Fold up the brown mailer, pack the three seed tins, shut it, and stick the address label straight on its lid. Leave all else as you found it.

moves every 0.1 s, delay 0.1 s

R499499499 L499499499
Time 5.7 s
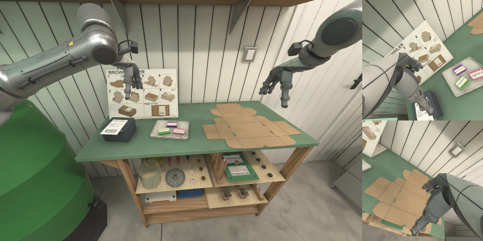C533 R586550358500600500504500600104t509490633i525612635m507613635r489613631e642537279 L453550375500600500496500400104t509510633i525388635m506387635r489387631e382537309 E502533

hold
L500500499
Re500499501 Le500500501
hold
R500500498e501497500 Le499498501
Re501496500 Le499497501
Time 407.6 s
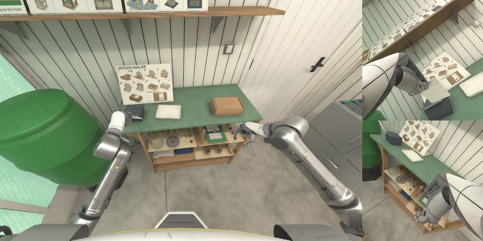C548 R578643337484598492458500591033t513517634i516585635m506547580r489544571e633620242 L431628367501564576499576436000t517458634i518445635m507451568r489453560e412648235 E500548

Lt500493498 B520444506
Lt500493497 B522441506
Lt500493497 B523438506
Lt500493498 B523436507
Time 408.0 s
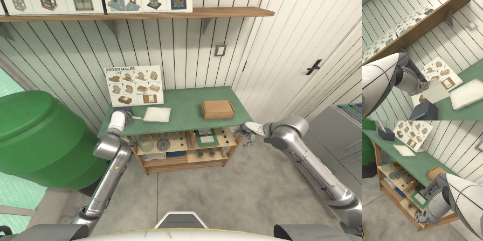C548 R578643337484598492458500591033t513517634i516585635m506547580r489544571e633620242 L431628368501564576499576436000t517458633i518446635m507451568r489453560e411648235 E500548

Lt500493498 B523435507
Lt500493498i501507497 B524433506
Lt500493498 B524433506
Lt500493498 B524435507
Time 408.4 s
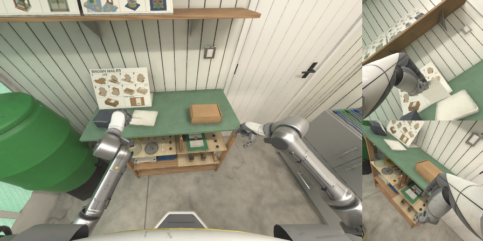C548 R578643337484598492458500591033t513517634i516585635m506547580r489544571e632620242 L431628367501564576499576436000t517457634i518445635m507451568r489453560e411648235 E500548

Lt499493498 B523437507
Lt499494498 B522438506
Lt499494498 B521441506
Lt499494498 B520445506
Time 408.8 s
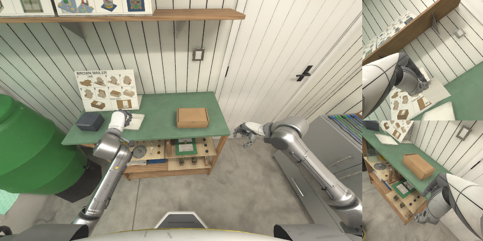C548 R578643336484598492458500591033t513517634i516585635m506547580r489544571e632620242 L431628367501564576499576436000t517457634i518445635m507451568r489453560e410648234 E500548

Lt499494498 B518449505
Lt499494498 B516453504
Lt499494498 B515459504
Lt499494498 B513465504
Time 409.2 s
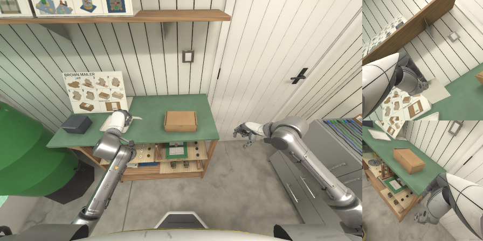C548 R577643336483598492458500591033t513517634i516585635m506547580r489544571e631620242 L431628367501564576499576436000t517457634i518445635m507451568r489453560e410648234 E500548

Lt499494498 B510471503
Lt499494498 B508477502
Lt499494498 B506484502
Lt499494498 B503491501
